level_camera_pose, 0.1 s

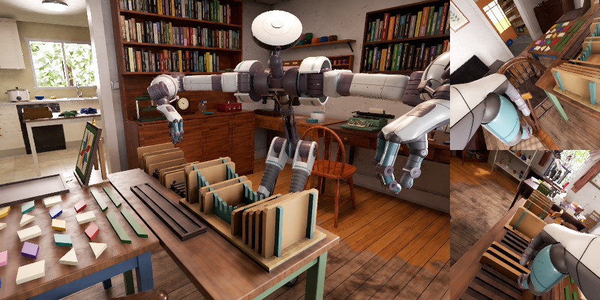R -247 282 1273, -2 100 1, 59 2 -81, 17, tips 19 40 153, 30 78 154, 6 78 154. L 355 207 515, 0 100 0, 97 0 23, 17, tips 19 -40 153, 30 -78 155, 6 -78 155. Base. Camera 487, 0 26 97, 100 1 0
R438571568498600501559502419017t500500500i500500500m500500500 L589552379500600500597500523017t500500500i500500500m500500500 B500500500

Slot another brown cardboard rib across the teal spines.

R430570580499600501559501420017
